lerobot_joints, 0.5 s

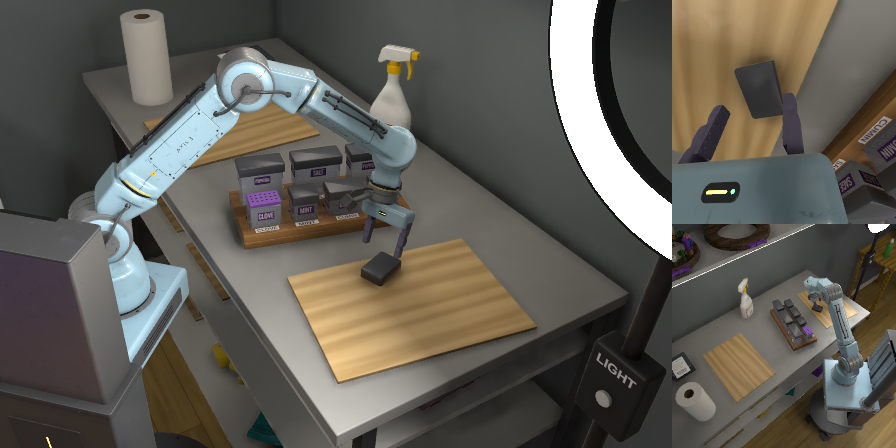R joints 60 41 -9 85 -31 82 -62, 246 -500 82, -30 14 -94, 41 91 0, 67. Torso joints 586. Base. Camera -869 -665 936, 79 17 -59, 23 -97 3
{"j1.pos": 59.7, "j2.pos": 41.5, "j3.pos": -8.9, "j4.pos": 84.6, "j5.pos": -31.1, "j6.pos": 81.8, "j7.pos": -62.5, "grip.pos": 93, "t1.pos": 585.7, "forward.pos": 0.0, "left.pos": 0.0, "turn_left.pos": 0.0}

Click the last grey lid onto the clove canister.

{"j1.pos": 60.1, "j2.pos": 43.1, "j3.pos": -8.3, "j4.pos": 85.2, "j5.pos": -30.9, "j6.pos": 79.3, "j7.pos": -61.2, "grip.pos": 93, "t1.pos": 585.9, "forward.pos": 0.0, "left.pos": 0.0, "turn_left.pos": 0.0}
